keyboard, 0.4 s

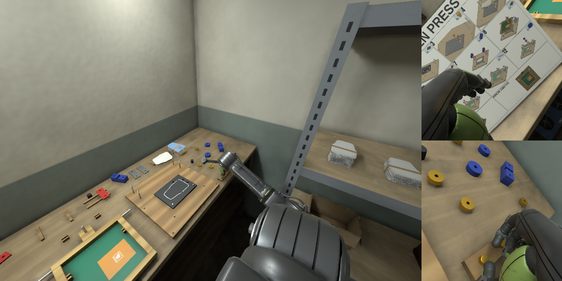R 64 591 618, 0 100 6, 9 -6 99, 11, tips 17 29 107, 18 65 108, 6 44 74, -10 40 66, -22 39 60. L -460 449 -199, 1 100 0, 49 0 -87, 96, tips 15 12 123, 21 -106 124, 4 -106 125, -13 -107 122, -28 -104 102. Base. Head -54 31. Camera 1418, 0 52 85, 100 0 0

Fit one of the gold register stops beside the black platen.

R> f16 s1 l1
